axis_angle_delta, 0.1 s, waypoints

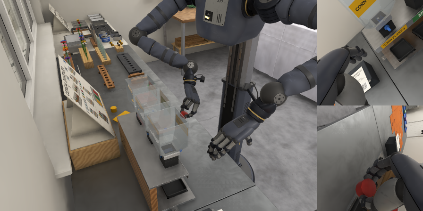R 310 37 128, 56 -9 -83, 8 100 -6, 28, tips 15 24 124, 24 67 125, 7 67 125, -10 40 59, -21 40 54. L 429 399 243, 0 0 -100, -94 34 0, 96, tips 15 23 117, 22 -117 118, 4 -118 118, -12 -118 115, -28 -115 95. Base. Camera 938 757 819, -46 -69 -56, -81 58 -5

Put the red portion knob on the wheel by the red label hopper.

right position: 4.0 -0.5 3.6; rotation: -0.09 -0.99 -0.13 22.0; gripper: 1.4; thumb: 0.2 2.2 -0.6; index: -0.1 -1.0 -0.3; middle: 0.0 -1.1 -0.4; ring: 0.0 0.1 -0.1; little: 0.0 0.1 -0.2
left position: 0.0 0.0 0.1; rotation: 0.02 0.25 -0.97 0.7; thumb: 0.1 0.1 -0.1; ring: -0.1 0.0 0.0; little: 0.0 0.0 0.0
